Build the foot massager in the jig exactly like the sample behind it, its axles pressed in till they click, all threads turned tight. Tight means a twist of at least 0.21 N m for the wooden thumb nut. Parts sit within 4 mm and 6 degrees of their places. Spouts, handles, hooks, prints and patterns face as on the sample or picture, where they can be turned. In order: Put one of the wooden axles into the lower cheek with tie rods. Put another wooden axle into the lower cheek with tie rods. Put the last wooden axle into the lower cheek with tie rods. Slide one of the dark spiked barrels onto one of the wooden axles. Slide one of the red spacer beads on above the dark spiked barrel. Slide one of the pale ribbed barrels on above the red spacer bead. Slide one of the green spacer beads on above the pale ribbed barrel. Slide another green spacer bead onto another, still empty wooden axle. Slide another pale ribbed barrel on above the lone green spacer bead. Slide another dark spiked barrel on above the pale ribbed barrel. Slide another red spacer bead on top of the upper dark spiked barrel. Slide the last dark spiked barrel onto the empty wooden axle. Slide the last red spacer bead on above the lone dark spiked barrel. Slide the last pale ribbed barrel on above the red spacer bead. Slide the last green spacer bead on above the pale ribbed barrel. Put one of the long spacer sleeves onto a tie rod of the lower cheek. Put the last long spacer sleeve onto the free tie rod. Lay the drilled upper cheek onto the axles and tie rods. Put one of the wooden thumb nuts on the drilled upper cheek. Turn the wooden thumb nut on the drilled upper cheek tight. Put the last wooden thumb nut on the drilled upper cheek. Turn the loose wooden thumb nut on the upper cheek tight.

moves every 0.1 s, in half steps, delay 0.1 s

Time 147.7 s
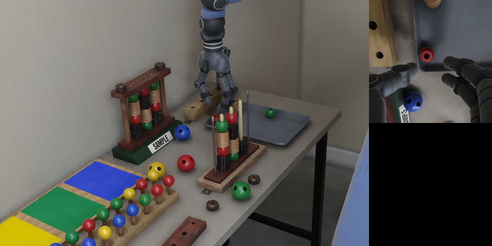C527 R506692649500600500576500435039t500469677i515530679m485530678e609565646

R498532507
R501520502e499530513
R500508500e501524510
hold
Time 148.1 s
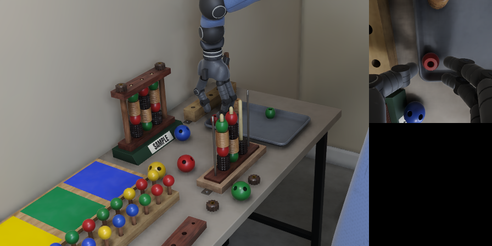C527 R506698651500600500576500435039t500469677i515530679m485530678e608570648

hold
hold
R501508498500502500500
R505518497
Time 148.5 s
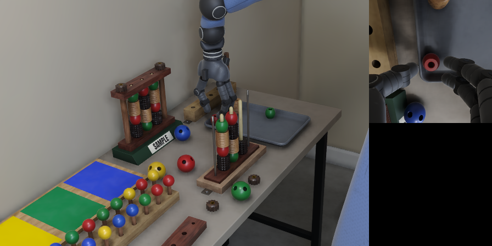C527 R505698651500600500576500435039t500469677i515530679m485530678e608571649

R514516490
R520506482
R526500474
R528498472
